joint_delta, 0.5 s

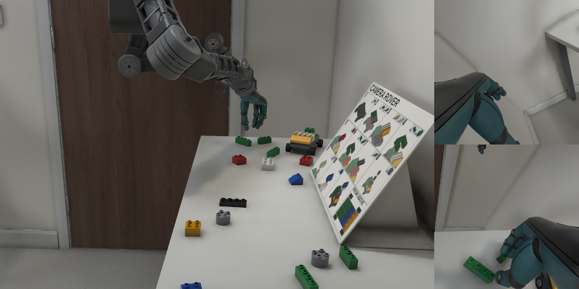R joints 21 59 -63 126 27 -47 28, 364 -136 70, -1 0 -100, 74 67 -1, 31, tips 15 24 124, 24 70 125, 7 70 126, -10 40 66. L joints -27 11 -4 139 1 -74 11, 360 232 121, 1 0 -100, -100 0 -1, 96, tips 15 12 123, 21 -106 124, 4 -106 125, -13 -107 122. Torso joints 385. Base. Camera 158 -1616 449, 6 96 -29, 100 -6 1

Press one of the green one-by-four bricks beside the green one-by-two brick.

R467506502517451499537500t500500500i500501500m500500500r499500500 L500500499500499501500500 B500500500
